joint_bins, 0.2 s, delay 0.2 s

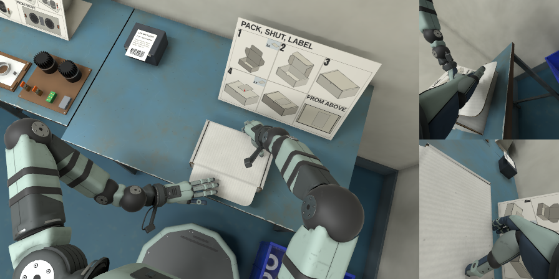R joints 119 1 19 88 1 -10 -45, 553 -64 880, -8 -17 -98, 66 73 -18, 81, tips 12 -10 103, 18 89 104, 3 89 105, -11 90 102. L joints 91 45 27 137 -35 31 -121, 329 55 853, 20 -29 -94, -53 77 -35, 25, tips 46 -87 63, 23 -121 81, 4 -129 85, -15 -122 82. Torso joints 746. Base. Camera 250 -38 1777, 28 11 -95, 36 -93 -1

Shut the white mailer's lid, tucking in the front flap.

128 123 128 123 131 119 129 255 128 128 128 128 128 128 128 128 128 128 128 128 113 128 132 130 114 130 110 77 128 128 128 128 128 128 128 128 128 128 128 128 128 128 128 128
